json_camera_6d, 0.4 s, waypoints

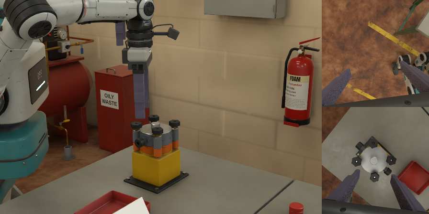R -49 4 1218, 2 95 30, -8 30 -95, 80. L -149 -254 1746, 2 95 30, 1 30 -95, 128. Camera 572, -2 -95 -30
{"right": {"position": [-0.049, 0.004, 1.218], "rotation": [0.997, 0.005, -0.082, -0.080, 0.300, -0.951], "gripper": 0.080}, "left": {"position": [-0.149, -0.254, 1.746], "rotation": [1.000, -0.019, 0.006, 0.012, 0.298, -0.955], "gripper": 0.128}}

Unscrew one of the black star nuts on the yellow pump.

{"right": {"position": [-0.063, 0.017, 1.223], "rotation": [0.626, 0.220, -0.748, -0.780, 0.200, -0.594], "gripper": 0.039}, "left": {"position": [-0.149, -0.254, 1.746], "rotation": [1.000, -0.020, 0.006, 0.012, 0.298, -0.955], "gripper": 0.128}}
